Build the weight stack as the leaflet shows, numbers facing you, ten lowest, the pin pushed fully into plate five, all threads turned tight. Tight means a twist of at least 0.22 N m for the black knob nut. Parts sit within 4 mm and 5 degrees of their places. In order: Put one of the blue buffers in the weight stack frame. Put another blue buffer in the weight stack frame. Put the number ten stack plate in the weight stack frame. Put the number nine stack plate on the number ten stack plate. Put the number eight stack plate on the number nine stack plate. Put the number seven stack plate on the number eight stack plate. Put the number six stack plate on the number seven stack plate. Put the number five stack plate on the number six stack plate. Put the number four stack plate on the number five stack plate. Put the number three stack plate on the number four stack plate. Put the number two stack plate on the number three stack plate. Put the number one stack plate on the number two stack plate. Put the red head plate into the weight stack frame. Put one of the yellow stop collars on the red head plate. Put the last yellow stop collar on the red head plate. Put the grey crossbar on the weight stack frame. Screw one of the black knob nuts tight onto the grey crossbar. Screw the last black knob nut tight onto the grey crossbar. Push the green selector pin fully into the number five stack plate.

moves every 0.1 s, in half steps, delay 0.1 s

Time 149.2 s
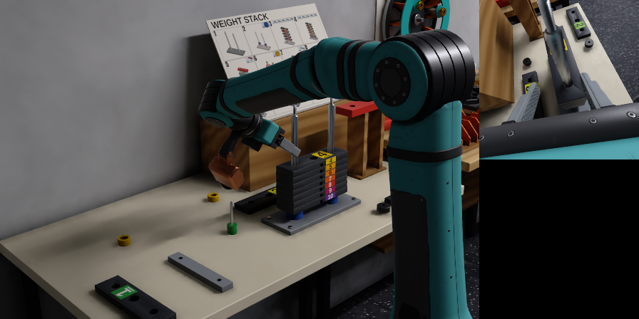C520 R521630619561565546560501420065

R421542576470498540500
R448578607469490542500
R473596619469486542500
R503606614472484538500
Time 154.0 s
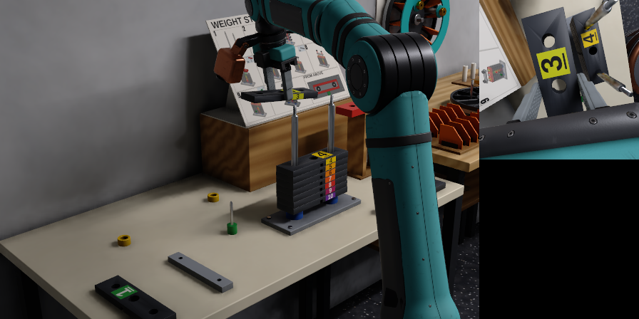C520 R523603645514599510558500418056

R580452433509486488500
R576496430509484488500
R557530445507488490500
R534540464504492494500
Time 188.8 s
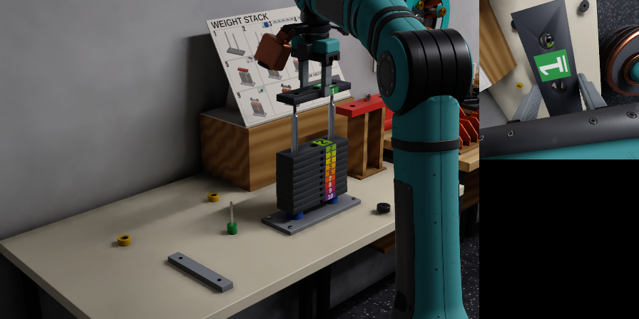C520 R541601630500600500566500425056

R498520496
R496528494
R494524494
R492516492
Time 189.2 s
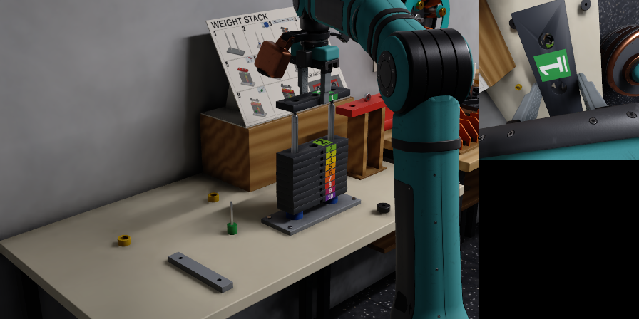C520 R540606630500600500566500425056

R492510492
R494508492
R498508494
R498504496
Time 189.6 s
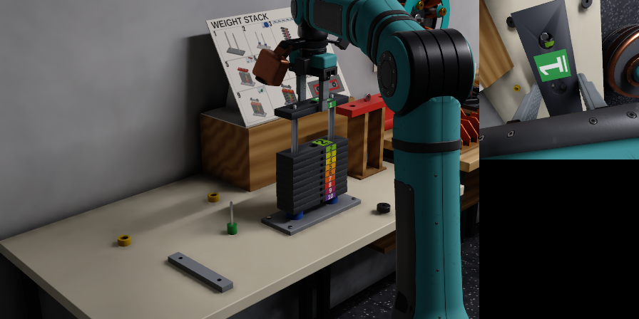C520 R539609629501600501566500425056

hold
hold
R498506496511500487512
R496506494524500473500
R494502492539500456500
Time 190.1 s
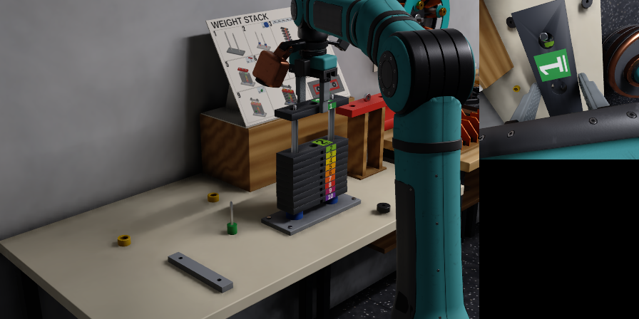C520 R539610629502600502566500425068

R494496494547500449500
R494492494551500443500
R494490494551500443500
R492486492552500441500
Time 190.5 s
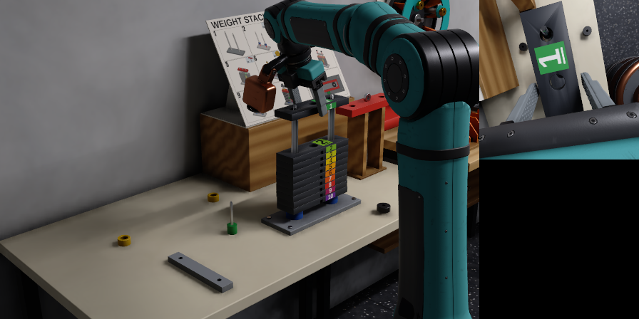C520 R538611628529592526566500425068

R490486491551498443500
R490486491547498449500
R492486492539498458500
R494488494526500473500
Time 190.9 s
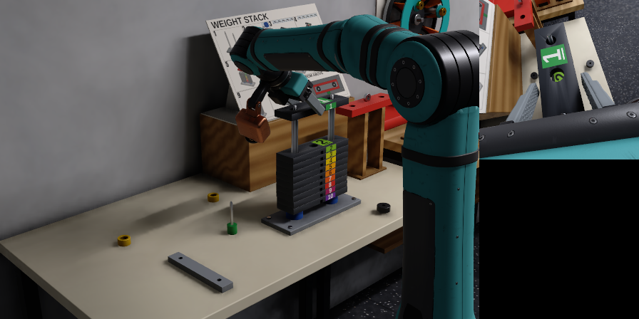C520 R537609627557566550566500425068

R498492496513500487460
R500496498504500496460
R502498498500500500460
R500498498500500500490
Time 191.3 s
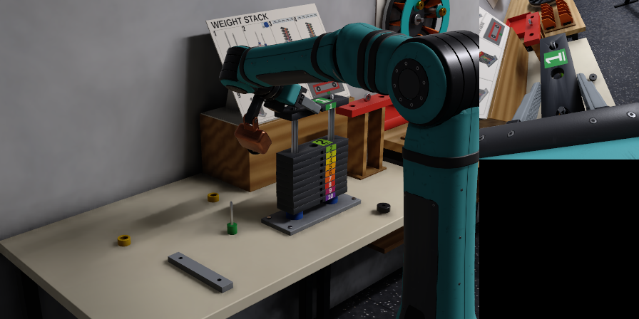C520 R536608626563553557566500425056

R502498498500500500490
R506496502500500500490
R508494504
R510494505
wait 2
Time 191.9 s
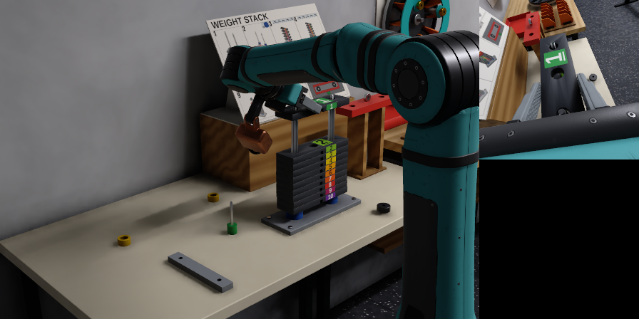C520 R537608627563553556566500425056

R500488496502500498500
hold
hold
R498496496
R498504496
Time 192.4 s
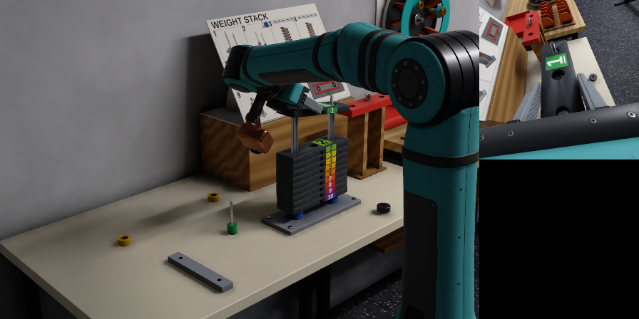C520 R538608627563554556566500425056

R496516494
R494528494
R494540494
R494548492
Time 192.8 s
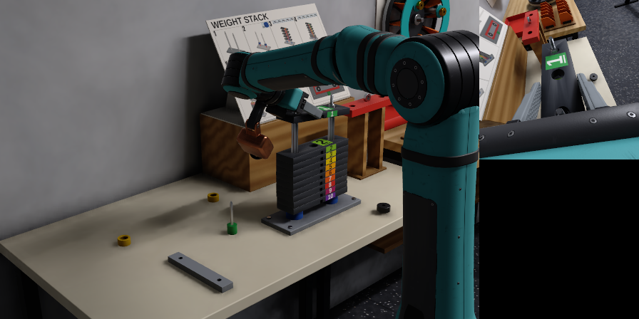C520 R537612627563553557566500425056

R494566492
R494580494
R496576494
R496560494
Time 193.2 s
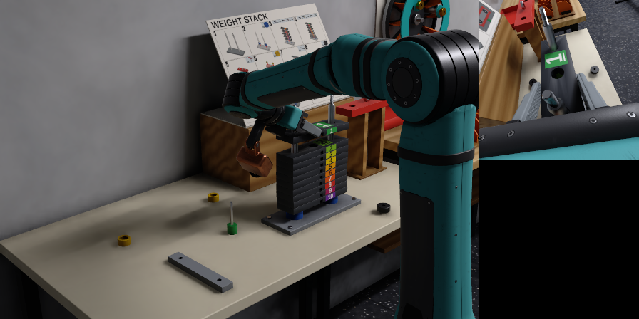C520 R537624627563553556566500425056

R496530494
hold
R498502496
hold
hold
R500498498500500500500
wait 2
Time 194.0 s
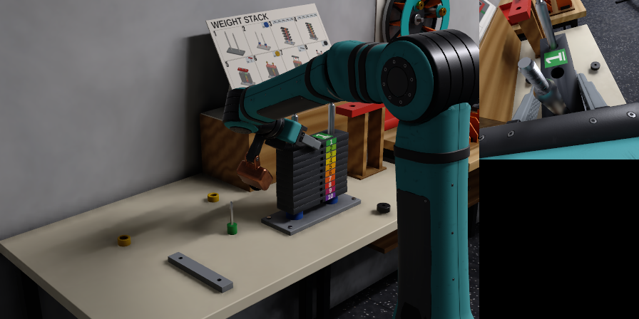C520 R537630627564552557567500425056

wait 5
R500498498500500500512
hold
hold
hold
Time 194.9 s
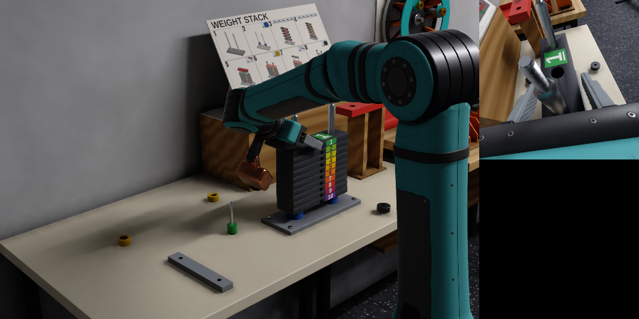C520 R537630627564552557566500425068

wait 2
R493476490498502502500
R487454483496508506500
R489424479493526514500
R499410484489546519500
R508402492484564527500
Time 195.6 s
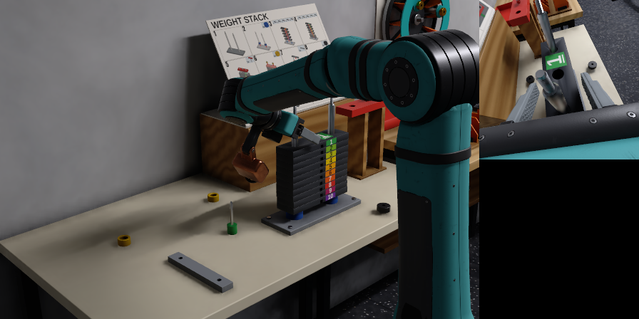C520 R535624625565555552563500422068

R514402499484572531500
R518410507486576535500
R523424515490578535500
R528442528496578536500
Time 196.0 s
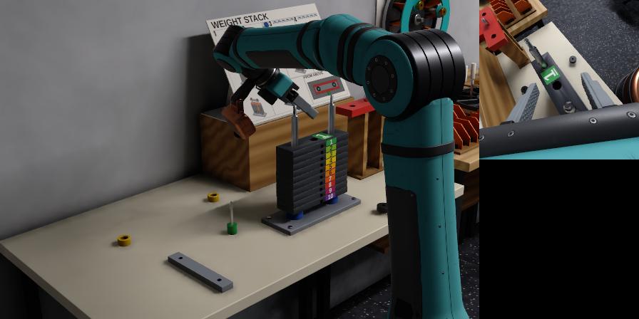C520 R537608624568571521528501404068

R534458540500578536500
R539474552504578534500
R542488563508578535500
R544498571512578533500
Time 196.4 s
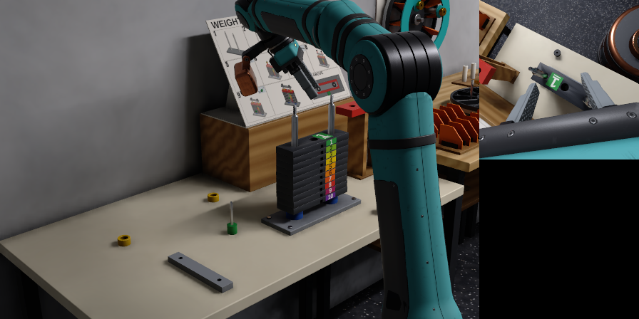C520 R542599631553585491482501402068

R544500575516576531500
R544500577518576529500
R544500577522576527500
R545502579527576526500
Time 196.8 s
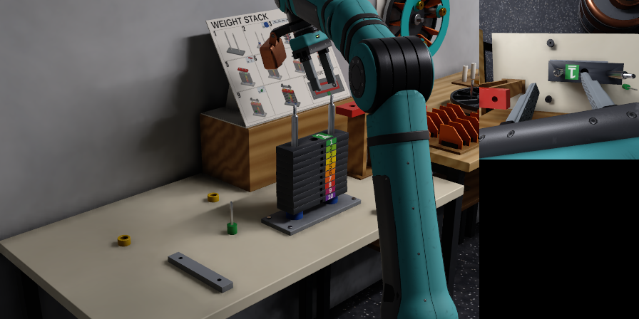C520 R549600644528594480440501420068

R545502581529576522500
R547502583531578516500
R547506585531578512500
R551508585532578508500
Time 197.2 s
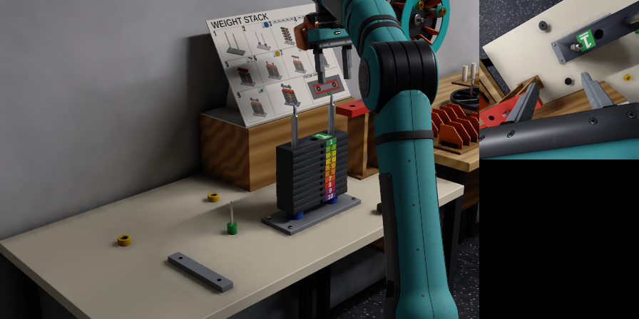C520 R557600658506599487410500456068

R553510585534578506500
R555512585534578502500
R557514585532578498500
R559516584530578494500
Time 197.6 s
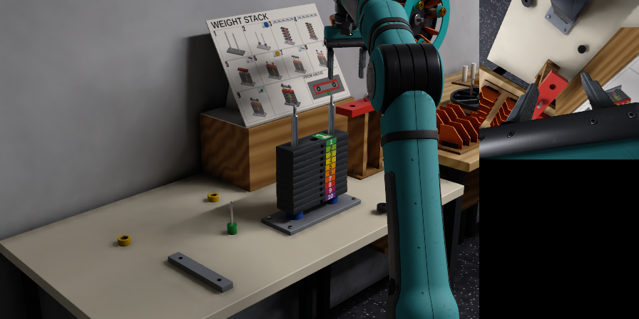C520 R566603673500600505400500502068

R561520582529578490500
R563524580527578486500
R562524576525576483500
R554522565519566485500
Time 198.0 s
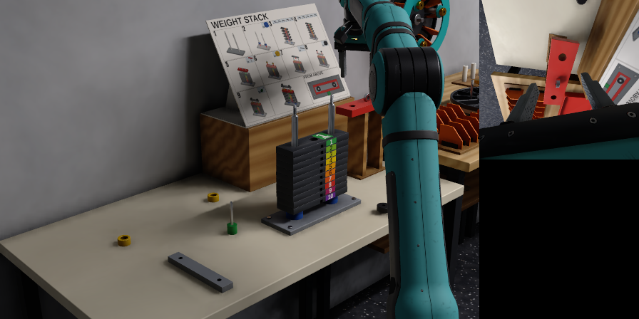C520 R577606688510598519412500548068

R541518549515550487500
R524508527509530490500
hold
R502496500
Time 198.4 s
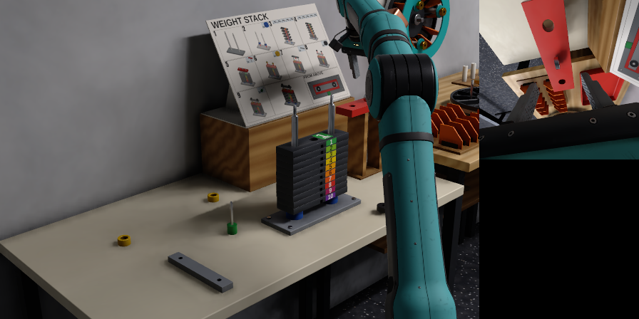C520 R585610698524595522432500574068

hold
hold
R500526496
R500552496
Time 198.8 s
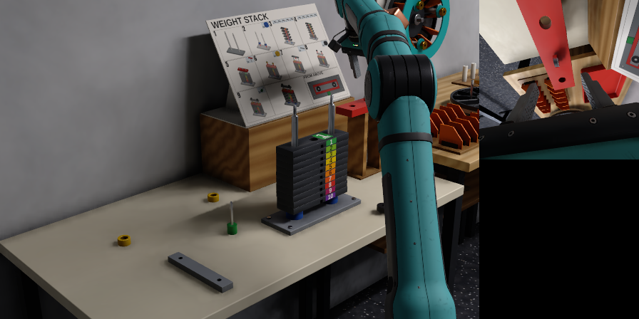C520 R585610698525594522434500575068

R500576496
R500578498
R498566496
R498546496
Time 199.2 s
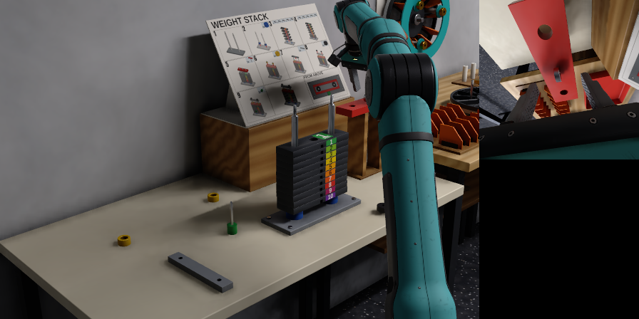C520 R585621698525594522434500575068

R498524496
hold
hold
R500496498500500500460
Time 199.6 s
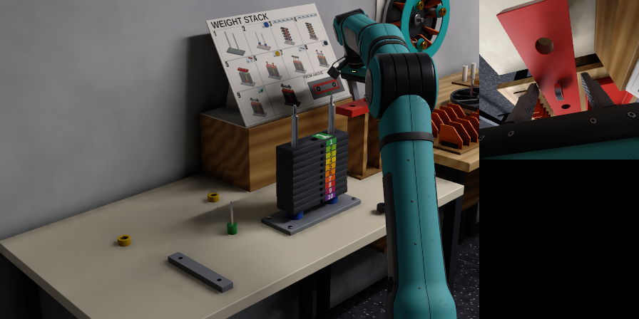C520 R585628698525594522434500575068

R500496498500500500460
R500496498500500500460
R500496498500500500490
R500496498500500500490
R500496498500500500490
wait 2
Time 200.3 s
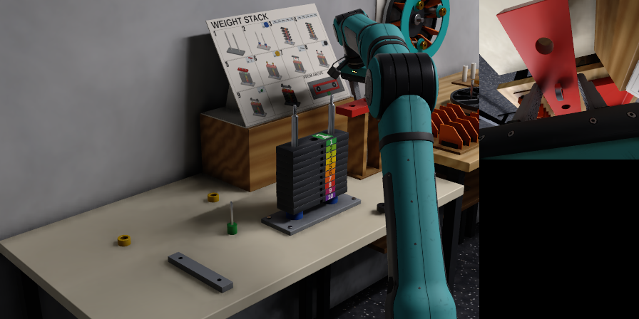C520 R585628698525594522434500575056

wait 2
R502472494
R505444488502502498500
R510406473504504496500
R515370451509504490500
R518344431513506489500
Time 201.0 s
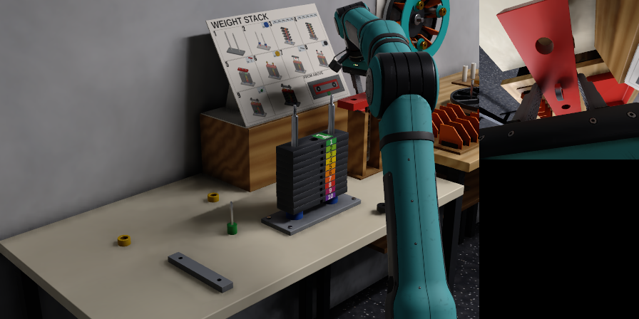C520 R586620696527594522435501576056

R519340419513506487500
R511344409511506489500
R498356402509506490500
R476370392
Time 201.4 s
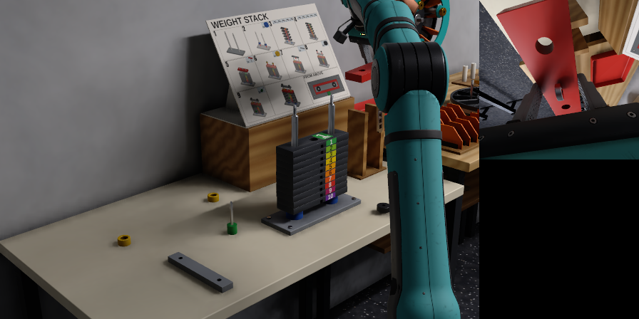C520 R589596683534590527437500578056

R459382383
R441394376500500500500
R431400374498498502500
R425404373498498504500
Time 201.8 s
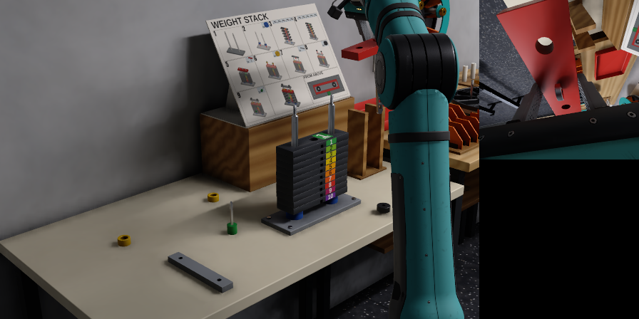C520 R582578663535589527439500579056

R423408375498496506500
R419416377496496506500
R411430383496496506500
R395470404496496506500
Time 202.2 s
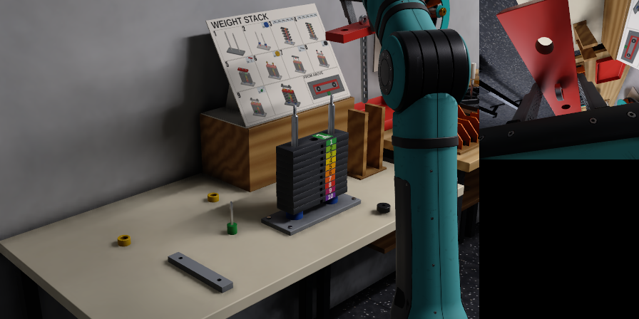C520 R569564643532591526437500578056

R382512427496494508500
R378554457494494508500
R385574477494494508500
R415576489
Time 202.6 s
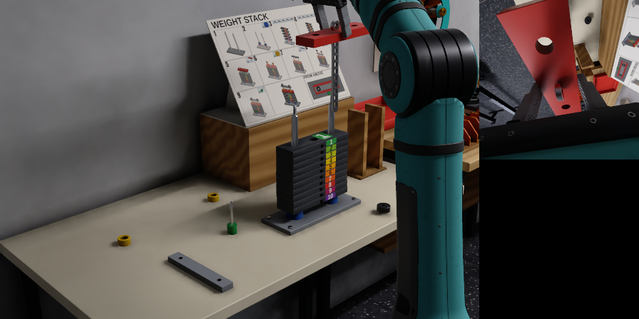C520 R550568631527593524435500576056

R446564493498496502500
R474536492
hold
hold
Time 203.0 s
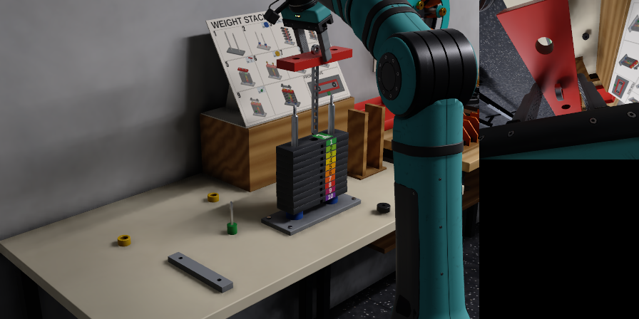C520 R541580630525594523433500575056

R498488496500500500500
R498488498
R498490498
R498498496
R498508496
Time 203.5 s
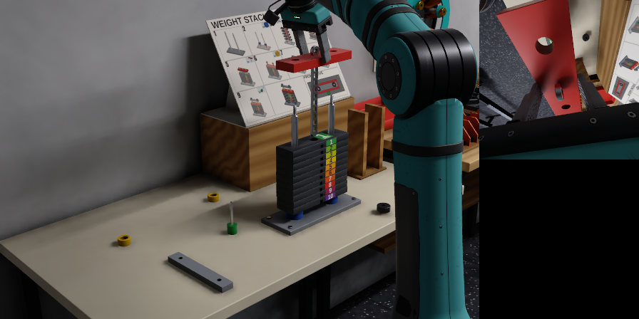C520 R541580631525594522433500575056

R498518496
R498524496500500500500
R498540496
R498556496
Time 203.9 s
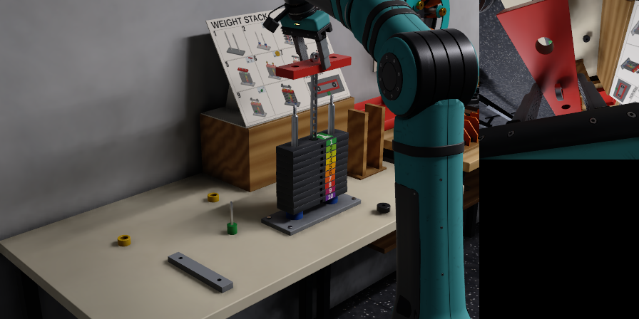C520 R541585631525594522433500575056

R498570496
R498572496
R500562494
R500552494
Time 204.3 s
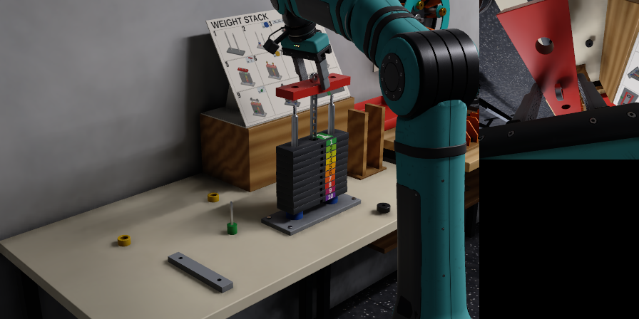C520 R541598631525594522433500575056

R500546494
R498546494
R498556494
R498564496
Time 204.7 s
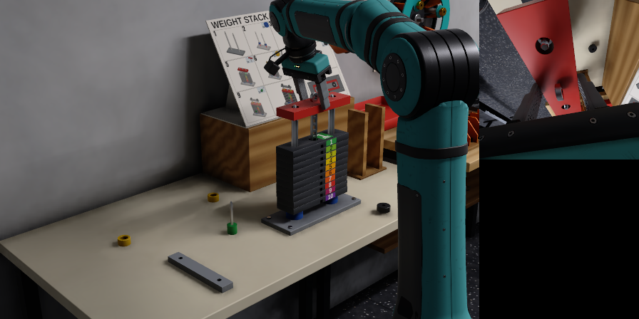C520 R541609631525594522433500575056

R498566496
R498556496
R498540494
R498526494
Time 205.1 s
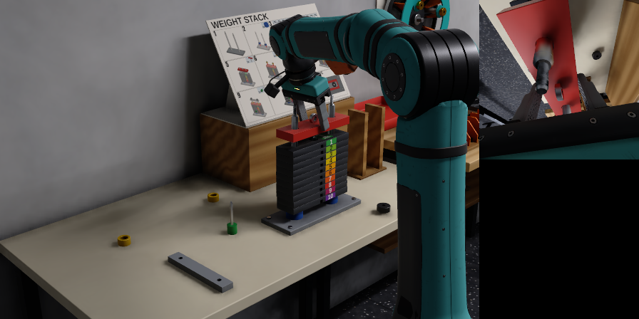C520 R541622631525594522433500575056

R498510494
hold
hold
R498488496
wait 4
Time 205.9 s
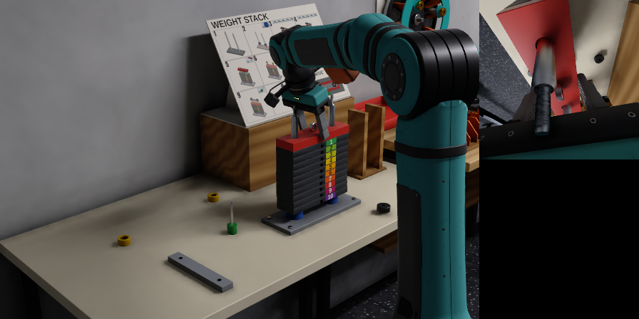C520 R541626630525594522433500575056

hold
hold
hold
R498488496500500500512
R500496498
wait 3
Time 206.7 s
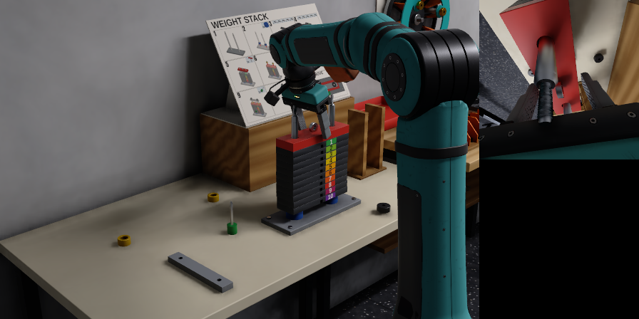C520 R541626630525594522433500575068

hold
R500496496
R498478498
R494456502500504500474
R475434515498512504500
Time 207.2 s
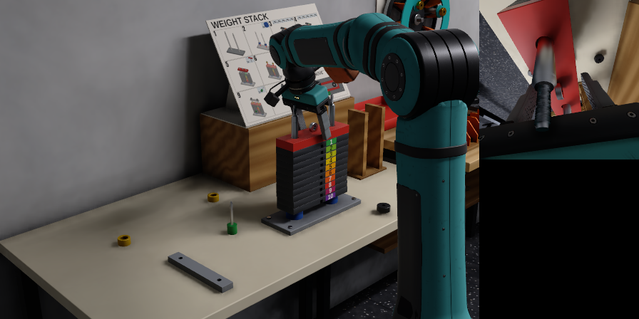C520 R541625630525594522433500575068

R452428527496520506500
R420438539491530510500
R393458542491536514500
R374498535491536516500
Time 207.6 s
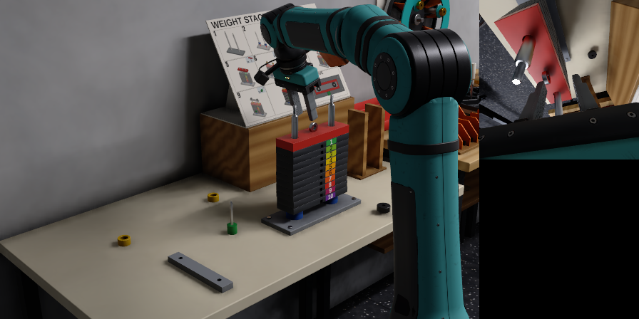C520 R534614634524595517441500581042

R366534524491534517500
R363562514491532517500
R367574512493530518500
R373586517495532518500
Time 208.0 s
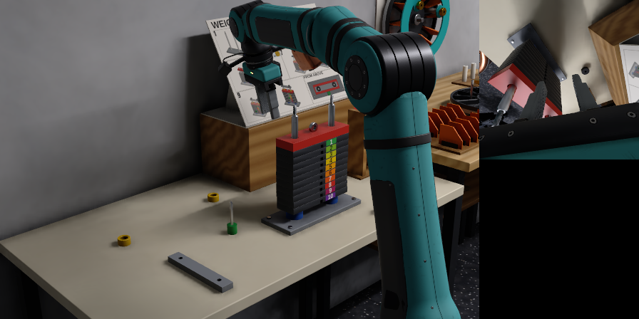C520 R512618640518598508460500592042

R381596521495532518500
R394608528495536516500
R406616535497538516500
R424620540499538514500
